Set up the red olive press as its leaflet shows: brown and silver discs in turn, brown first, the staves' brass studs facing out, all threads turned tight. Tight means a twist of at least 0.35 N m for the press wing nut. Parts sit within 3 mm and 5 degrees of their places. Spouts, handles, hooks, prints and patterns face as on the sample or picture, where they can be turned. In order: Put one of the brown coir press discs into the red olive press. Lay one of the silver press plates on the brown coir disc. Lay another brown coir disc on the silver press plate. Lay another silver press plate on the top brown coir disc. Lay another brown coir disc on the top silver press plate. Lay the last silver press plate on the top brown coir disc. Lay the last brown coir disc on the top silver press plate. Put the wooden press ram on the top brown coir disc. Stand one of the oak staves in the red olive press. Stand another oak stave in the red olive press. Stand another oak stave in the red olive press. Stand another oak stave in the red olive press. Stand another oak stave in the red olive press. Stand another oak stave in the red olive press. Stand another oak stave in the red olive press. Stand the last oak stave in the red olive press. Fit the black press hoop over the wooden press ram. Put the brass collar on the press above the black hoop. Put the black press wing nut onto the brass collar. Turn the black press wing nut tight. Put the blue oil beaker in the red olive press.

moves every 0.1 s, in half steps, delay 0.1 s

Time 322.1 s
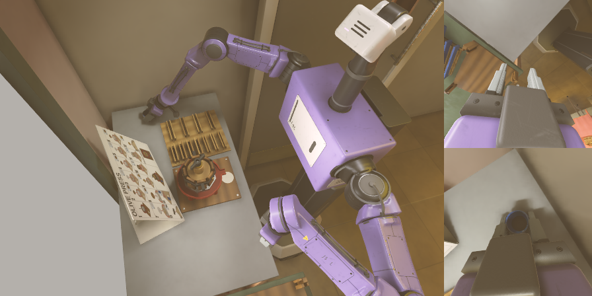C559 R413771452436576506509500600043e499661448 L540712294500600500571500571047e603677242

Re509510544
Re511512547
R501496502e512510545
R503482501e510496531
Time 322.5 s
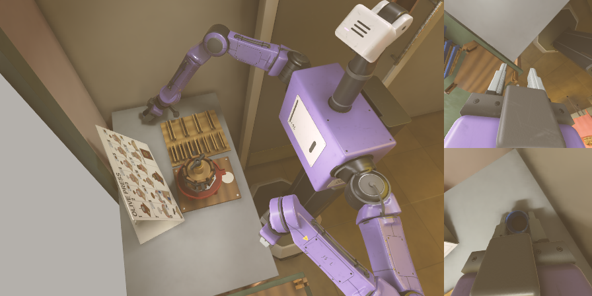C559 R413771452436576506509500600043e500663455 L540712294500600500571500571047e604676242

R512466493500500500500e513470518
R538452474500502500500e520446516
R571448455500506500500e526434519
R595452440500508500500e531432518
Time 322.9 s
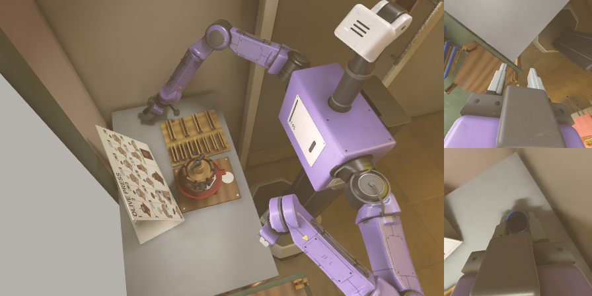C559 R415767451436576506509500600043e502659459 L540712294500600500571500571047e603677242

R608458432500510500500e528438511
R613466428500510500500
R615472427500510500500
R617476426500510500500
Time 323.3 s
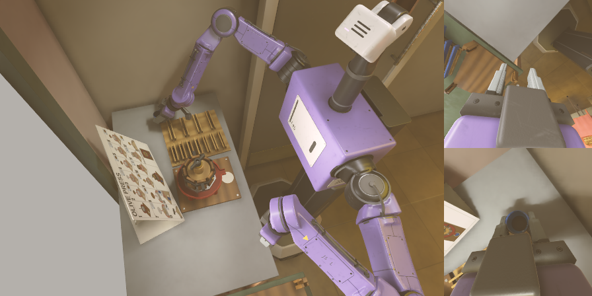C559 R432759440436576509515500599043e507648462 L540712294500600500571500571047e603677242

R617478426500510500500
R618478425502510499500
R618480425502510499500
R618482425500510500500e497476450
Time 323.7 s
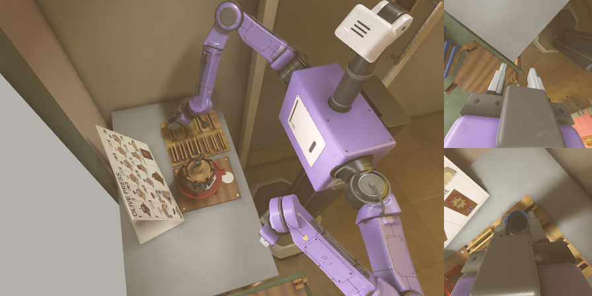C559 R451755428437576513520501598043e509641458 L540712294500600500571500571047e603677242

R617482426500510500500
R616482425499510498500
R616482425499510498500
R617484423500512500500
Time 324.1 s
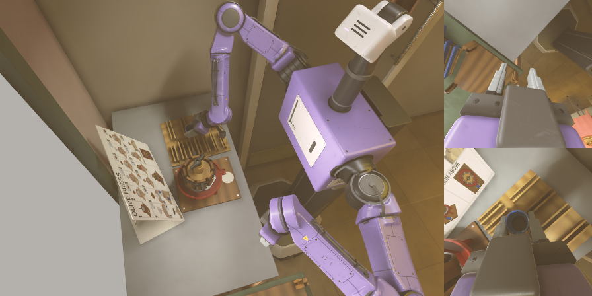C559 R471752415438576517526500597043e509637449 L540712294500600500571500571047e603677242

R616484422500512500500
R616484422500510500500
R613482421500510500500
R612482419500510500500
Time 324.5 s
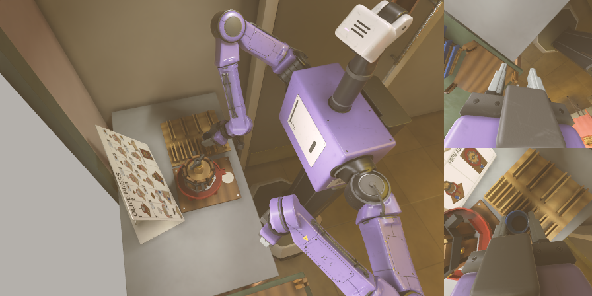C559 R490749402439576521532500595043e508636434 L540712294500600500571500571047e603677242

R609480414499510498500
R604480410499510498500
R592488409499510498500
R566514413500510500500
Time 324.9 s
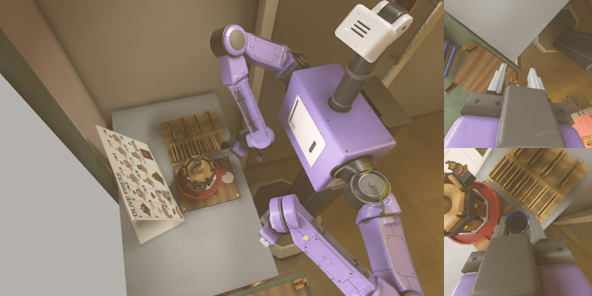C559 R509745388440576524538500593043e509638417 L540712294500600500571500571047e603677242

R543546426
R522584446
R512604466499502498500
R504598483e493584455
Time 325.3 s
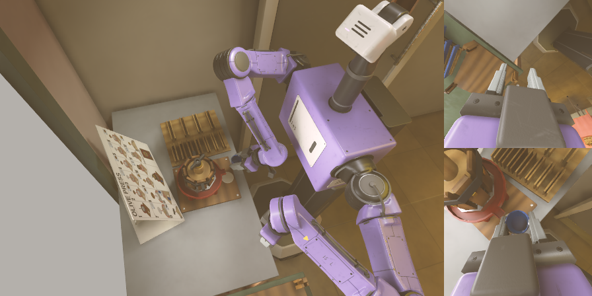C559 R518750376441576527542500591043e511647401 L540712294500600500571500571047e603677242

R502572492e489568479
R501540497e490542495
hold
hold
